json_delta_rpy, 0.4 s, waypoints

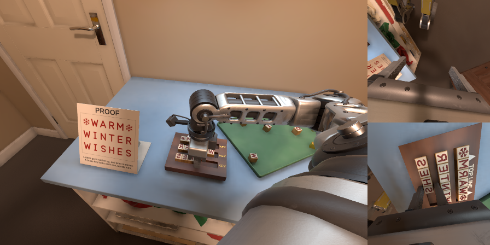R 315 -266 38, 0 0 -100, 66 -75 0, 28. L 283 189 277, 0 0 -100, 0 100 0, 110. Base. Head -37 43. Camera 106 -50 474, 58 -44 -68, -61 -79 0

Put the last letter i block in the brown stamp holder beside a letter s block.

{"right": {"position": {"x": 0.1, "y": -1.3, "z": 20.5}, "rotation": {"roll": 0.2, "pitch": 0.0, "yaw": -0.1}}}
